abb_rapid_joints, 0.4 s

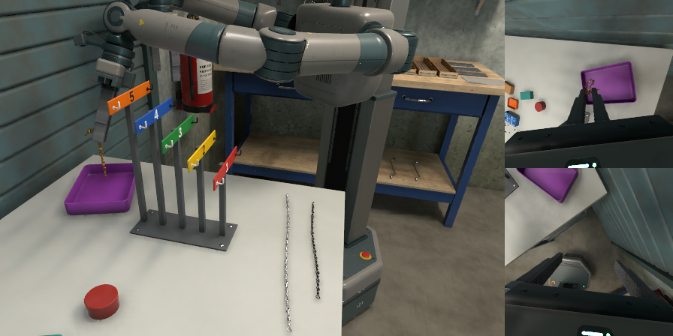R joints 108 35 -88 100 -74 99 -113, 586 -169 1033, 0 0 -100, 0 -100 0, 128. L joints 94 6 -82 55 65 -89 18, 846 50 964, 39 13 -91, -43 -85 -31, 15. Torso joints 605. Camera 1007 860 1303, -52 -71 -48, -82 58 3
T_ROB_R: MoveAbsJ [107.7,35.2,-88.3,100.4,-73.6,98.9,-113.3], vmax, fine, tool0;
T_ROB_R: g_MoveTo 128.0;
T_ROB_L: MoveAbsJ [93.6,5.5,-82.0,55.0,65.4,-89.4,18.4], vmax, fine, tool0;
T_ROB_L: g_MoveTo 15.5;
Set_torso [605.2];

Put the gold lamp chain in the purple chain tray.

T_ROB_L: MoveAbsJ [90.4,6.0,-82.7,56.0,63.3,-87.0,19.7], vmax, fine, tool0;
T_ROB_L: g_MoveTo 12.6;
